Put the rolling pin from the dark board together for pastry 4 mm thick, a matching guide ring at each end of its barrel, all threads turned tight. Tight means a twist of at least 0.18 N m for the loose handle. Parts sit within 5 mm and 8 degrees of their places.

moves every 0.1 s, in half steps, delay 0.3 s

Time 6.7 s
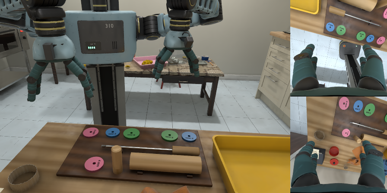C527 R451553358500600500598500518112t519434631i519566631m481566631r481434631e397510411 L527555402500600500402500482112t519566631i519434631m481434631r481566631e567512466

R497500502 L498498501
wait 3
R498498504
hold
B501503499
B504511495
B508522489
L506502501 B511532484
B514541479
B517549476
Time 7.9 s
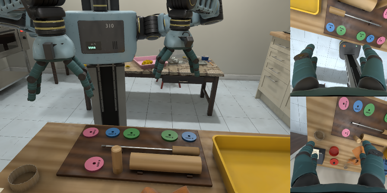C527 R452552357500600500599500517112t519434631i519566631m481566631r481434631e401510411 L528555400500600500401500483112t519566631i519434631m481434631r481566631e571512463

B520555473
B521558471
B522559470
B522559471
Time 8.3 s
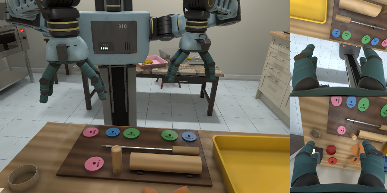C527 R463553354500600500599500510112t519434631i519566631m481566631r481434631e416510411 L542555392500600500401500490112t519566631i519434631m481434631r481566631e590512450

B520557472
B518552474
B516545477
B514538481
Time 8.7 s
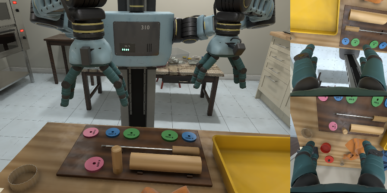C527 R475553348500600500600500502112t519434631i519566631m481566631r481434631e430510410 L557555380500600500400500498112t519566631i519434631m481434631r481566631e606512437

B510529486
B506519491
hold
hold
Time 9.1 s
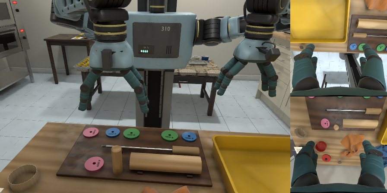C527 R486553343500600500600500495112t519434631i519566631m481566631r481434631e445510407 L569555369500600500400500505112t519566631i519434631m481434631r481566631e623512422

hold
hold
hold
hold
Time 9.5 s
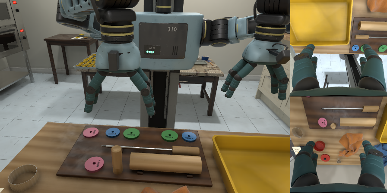C527 R488553342500600500600500493112t519434631i519566631m481566631r481434631e448510407 L572555366500600500400500507112t519566631i519434631m481434631r481566631e626512418

hold
hold
hold
hold
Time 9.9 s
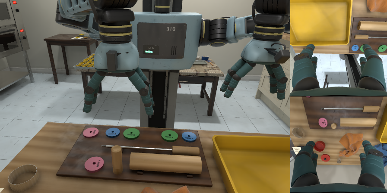C527 R488553342500600500600500493112t519434631i519566631m481566631r481434631e449510407 L572556366500600500400500507112t519566631i519434631m481434631r481566631e626512419

hold
R494506509500494500500t500504500i500496500m500496500r500504500 L494504502500494500500t500495500i500505500m500505500r500495500
R486514519500486500500t500512500i500488500m500488500r500512500 L486510505499486498500t500488500i500512500m500512500r500488500
R476524533500476500500t500512500 L477520506499476498500t500488500i500512500m500512500r500488500
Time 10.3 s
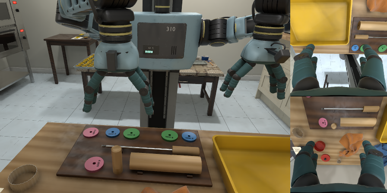C527 R488553342500600500600500493112t519434631i519566631m481566631r481434631e449510407 L572555366500600500400500507112t519566631i519434631m481434631r481566631e626512419

R469534543500468500500t500511500i500489500m500489500r500511500 L468526507496468498500t500489500i500511500m500511500r500489500
R464542551500462500500t500511500i500490500m500490500r500510500 L463532506496462498500t500489500i500511500m500511500r500489500
R462546555500458500500t500511500i500489500m500489500r500511500 L461534507496458498500t500489500i500511500m500511500r500489500
R461546557502456499500t500511500i500489500m500489500r500511500 L460536508496456498500t500489500i500511500m500511500r500489500
